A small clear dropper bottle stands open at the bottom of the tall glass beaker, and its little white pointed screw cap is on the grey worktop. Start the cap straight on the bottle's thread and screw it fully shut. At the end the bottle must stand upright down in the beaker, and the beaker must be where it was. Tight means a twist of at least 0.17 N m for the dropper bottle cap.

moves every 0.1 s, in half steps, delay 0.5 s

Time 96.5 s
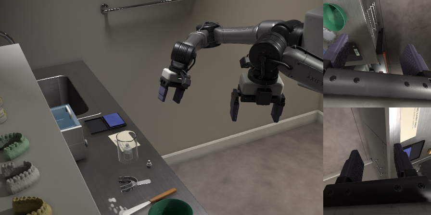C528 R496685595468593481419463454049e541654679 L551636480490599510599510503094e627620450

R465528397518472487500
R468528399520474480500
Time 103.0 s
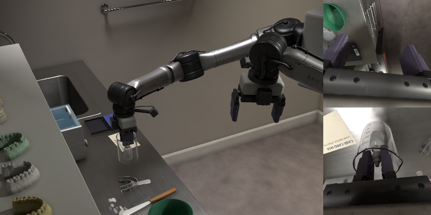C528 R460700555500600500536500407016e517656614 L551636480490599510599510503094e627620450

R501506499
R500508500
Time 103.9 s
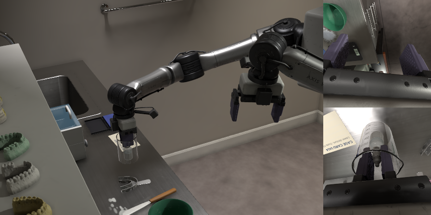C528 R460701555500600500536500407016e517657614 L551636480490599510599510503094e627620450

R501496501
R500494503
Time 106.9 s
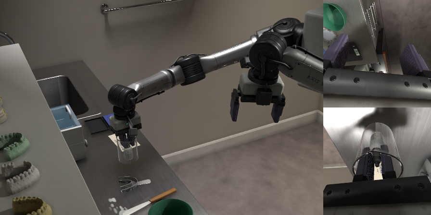C528 R460702555500600500407500464016e518660613 L551636479490599510599510503094e627620450

hold
hold
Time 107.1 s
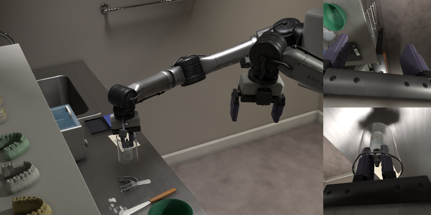C528 R460702555500600500400500496016e518661613 L551636480490599510599510503094e627620450

R501494501 L489510517513492507494
R500478500 L476522535527484516488
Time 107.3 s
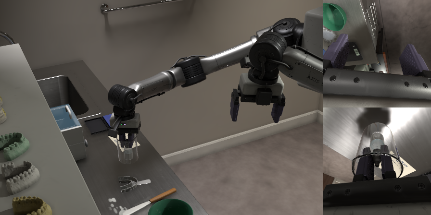C528 R460702555500600499403500526016e518661613 L551636480490599510599510503094e627620450

R499452501 L463534551537480520500
R497430500 L452540562538478521483
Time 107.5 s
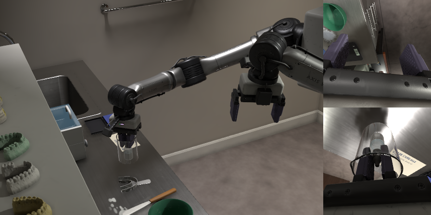C528 R460702555500600500405500533016e518661612 L551636480490599510599510503094e627620450

R497416500 L442548575542476523500
R503412500 L435554585545474526488e487582515
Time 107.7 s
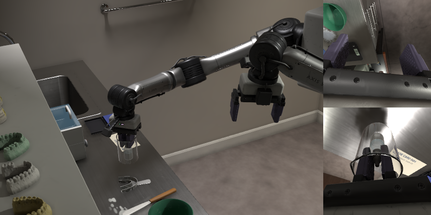C528 R460702555500600500405500533016e518661612 L550637481488598512599511506094e627621450

R513406499500500500500 L432558587547472527500e487586521
R527406496e490450518 L432558587548472529495
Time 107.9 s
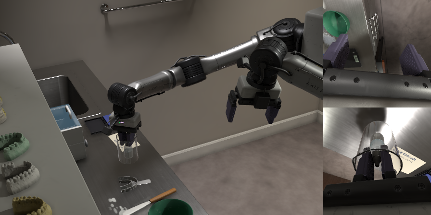C528 R460698555500600500406500533016e518659613 L546640486480595524597517515092e627627450

R557432492e491454540 L432556587549472527500
R581466490e496466552 L433554586549470527494
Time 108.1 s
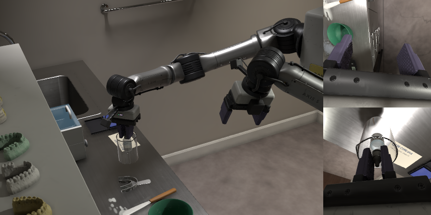C528 R460689555500600500406500533016e516656613 L540645494470588535594522526077e625635451

R586490491e498474549 L435554585548470529500
R574496492e500476540 L436556583548472529497
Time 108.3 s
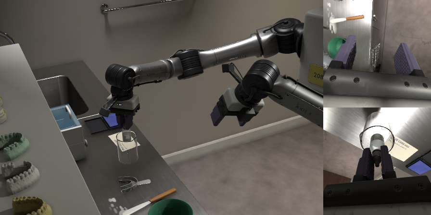C528 R462676555500600500405500533016e515652613 L531653505454575548587525543066e624644453

R552498493e501490524 L433554583547472527500
R535498493e500496511 L432552582544474527500e485610616
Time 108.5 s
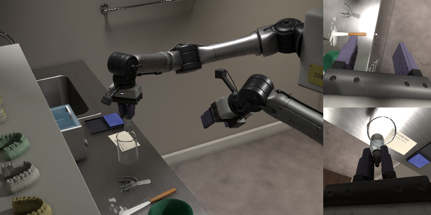C528 R466670554499600500406499533016e514646617 L525657512445564554581525553065e622654457

R521502496 L430550580541476524500e485614653
L428548577538476521500e479582655
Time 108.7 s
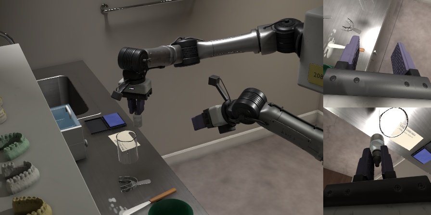C528 R475669553499600500405499533016e514643622 L518663521434549557572522565059e620664463

L419534572530480519500
L415518559518486513500
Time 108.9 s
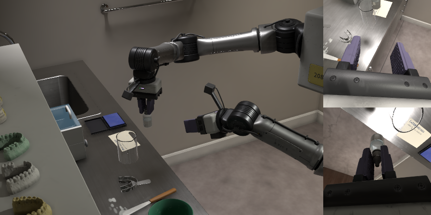C528 R481668553499600500406499533016e514642625 L511668529424532557563516576056e619675472

R497500497 L421506542508492506500
L435504531
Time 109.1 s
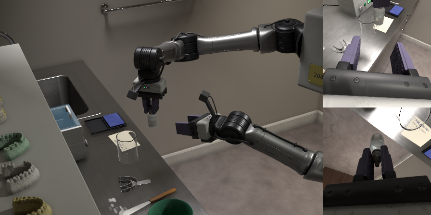C528 R484668552500600500406500533016e514642625 L504674538417516554556509582056e617687487

L453502521e463460551
L469502517e476474541
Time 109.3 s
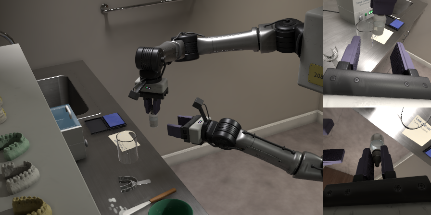C528 R484669553500600500406500533016e514642625 L496678546413504549549502587056e613690500

L483500508e487486524
Le496494510
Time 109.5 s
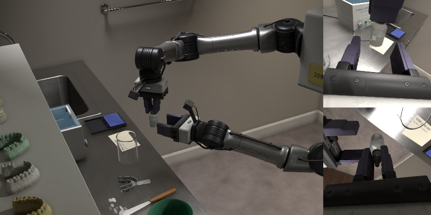C528 R484669552500600500406500533016e514642625 L488678551412500547547500588056e607684506

hold
hold
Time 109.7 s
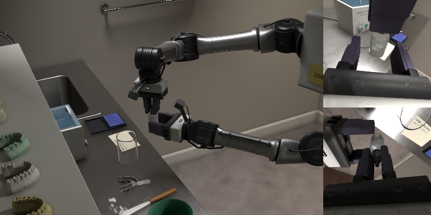C528 R484669552500600500406500533016e514642625 L482678553411500546546499589056e603680512

hold
hold
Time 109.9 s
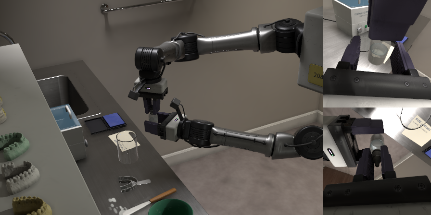C528 R484669552500600500406500533016e514642625 L480678554411500546546500589056e601679515

L500500500500500500460
L500500500500500500460
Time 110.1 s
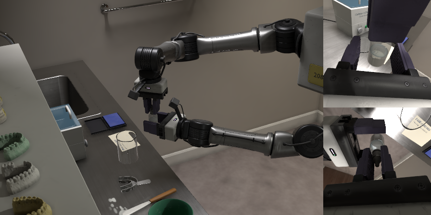C528 R484669552500600500406500533016e514642625 L480678554411500546546500589056e601678515

L500500500500500500460
hold
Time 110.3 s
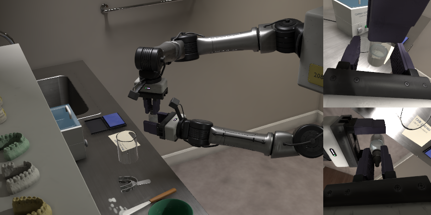C528 R484669552500600500406500533016e514642625 L480678554411500546546500589056e601678515

L500500500500500500460
L500500500500500500460
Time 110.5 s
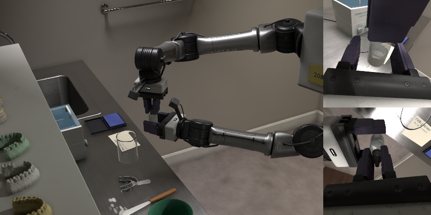C528 R484669552500600500406500533016e514642625 L480678554411500546546500589056e601678515

hold
hold
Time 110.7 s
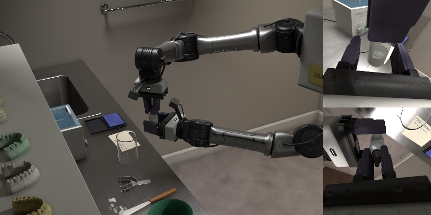C528 R484669552500600500406500533016e514642625 L480678554411500546546500589050e601678515

R500500500500522500500
R500500500500562500500e499486504
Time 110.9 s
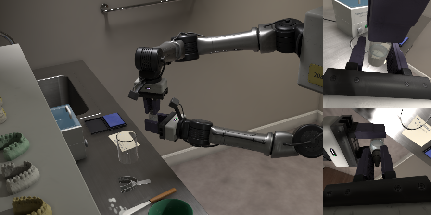C528 R484669552500600500406500533016e514642625 L480678554411500546546500589032e601678515

R500500500500590500500
R499500501500598500500
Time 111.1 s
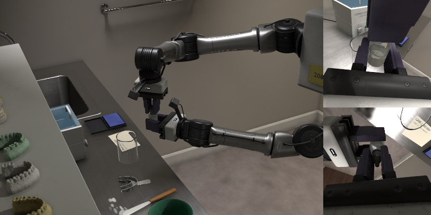C528 R484669552500600500405500533016e514642626 L480678554411500546546500589028e601678515

R499500501501598499500
R500500500501598499500
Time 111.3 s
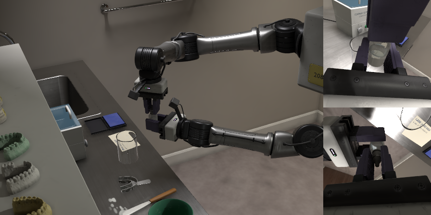C528 R484669552500600500408500538016e514642626 L480678554411500546546500589028e601678515

R500500500501600501500
R501500501501600501500
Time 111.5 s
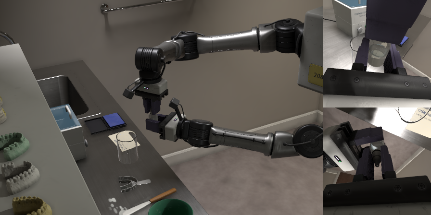C528 R484669552500600500425500566016e514640626 L480678554411500546546500589028e601678515

R500500503500600500500
R500500503500598500500
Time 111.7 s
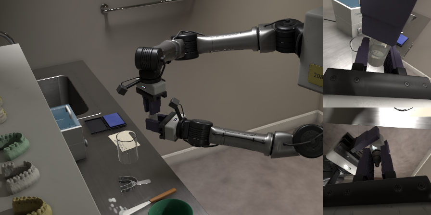C528 R484669552500600500453500588016e514641626 L480678554411500546546500589028e601678515

R500500500501598499500
R500500500501600499500e500486506
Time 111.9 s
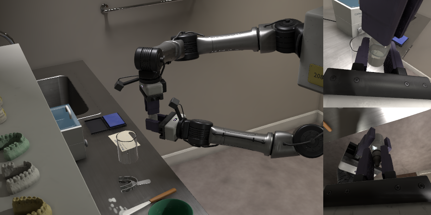C528 R483669552500600500487500599016e514641626 L480678554411500546546500589028e601678515

R500500500500594500500
R500500503500584500500
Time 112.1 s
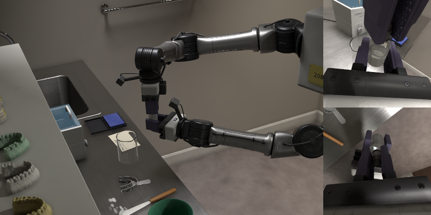C528 R484669552500600500524500597016e514642626 L480678554411500546546500589028e601678515

R501500501501574499500
R501500501501564499500e500498500
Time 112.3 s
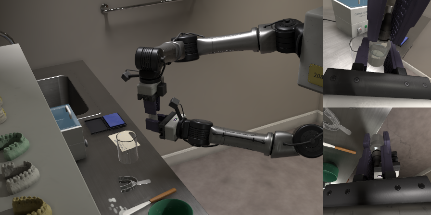C528 R484669553500600500557500582016e514643626 L480678554411500546546500589028e601678515

R500500500501554499500
R500500500500544500500
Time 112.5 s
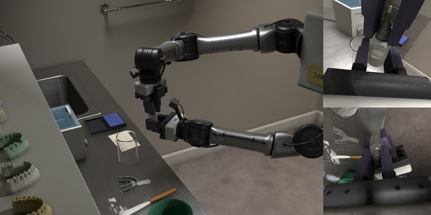C528 R484669552500600500581500558016e514641626 L480678554411500546546500589028e601678515

R500500500500532500500
hold
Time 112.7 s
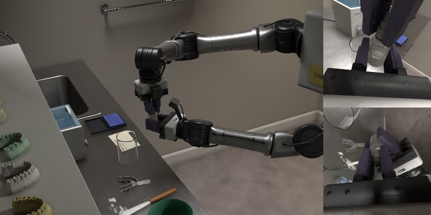C528 R484669553500600500594500534016e514641626 L480678554412501547547500588028e601678515

hold
hold
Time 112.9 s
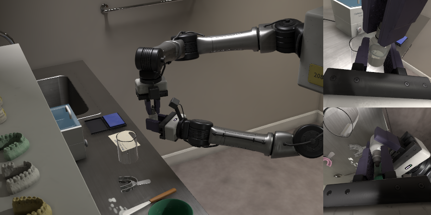C528 R484669553500600500599500515016e514641626 L480678554412501547547500588028e601678515

R500500500500504500500
hold
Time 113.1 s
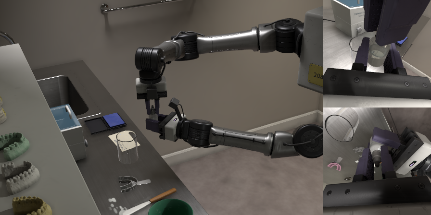C528 R484669553500600500600500504016e514641626 L481678554412501547547500588028e601678515

L497502500
hold
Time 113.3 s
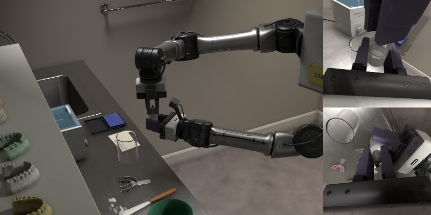C528 R484669553500600500600500502016e514641626 L480678554412501547547500588028e601678515

hold
hold
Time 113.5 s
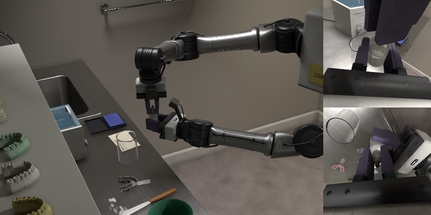C528 R484669553500600500600500502016e514641626 L480678554412501547547500588028e601678515

L499502499500496500512
hold
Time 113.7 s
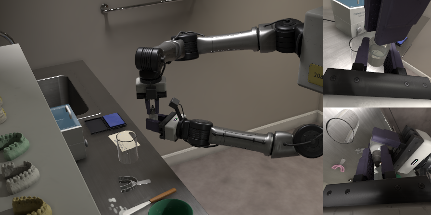C528 R484669553500600500600500502016e514641626 L480678554412500547547500588028e601678515

hold
hold
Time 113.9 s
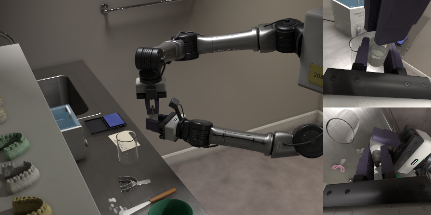C528 R484669553500600500600500502016e514641626 L480678554412500547547500588028e601678516

L497500500
hold
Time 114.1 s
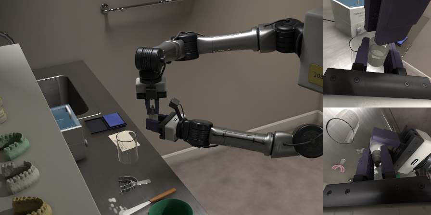C528 R484669553500600500600500502016e514641626 L480678554412500547547500588028e601678515

L503498497499500501516
L514500492e507506468
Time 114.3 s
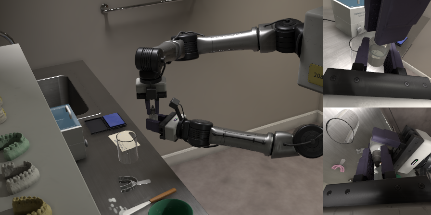C528 R484669553500600500600500502016e514641626 L481679554412500547547500588033e601678515

R493500501500498500500 L524500485e513504442
R479500501 L531502480e516500428
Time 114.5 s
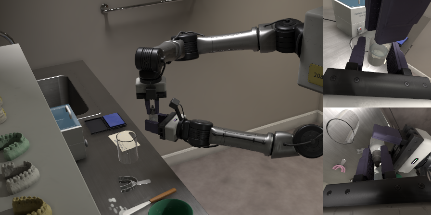C528 R484669553500600500600500501016e514641626 L480679554411500546546500589040e601678515

R466500503 L535500482e522504434
R455502505 L544500482e534536461
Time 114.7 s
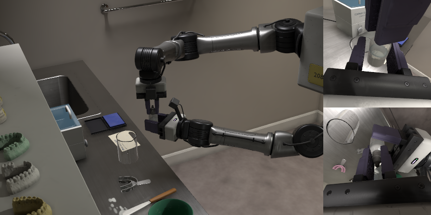C528 R484669553500600500600500501016e514641626 L480678554411500546546500589049e601678515

R449502508 L550498479
R438508508 L554500475
